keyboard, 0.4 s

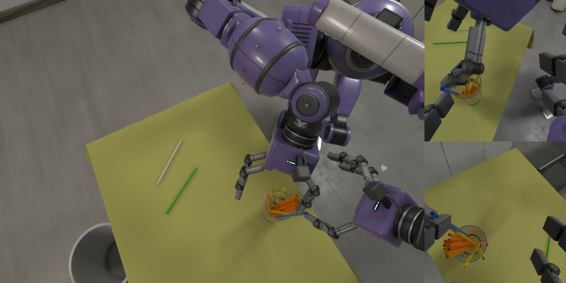R 99 592 109, -27 78 -57, -93 -5 37, 128. L 216 579 135, -52 68 51, 51 -24 83, 128. Camera 835, -5 91 40, 100 5 0

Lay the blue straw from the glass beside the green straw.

R> d1 r3 x1 L> d1 r4
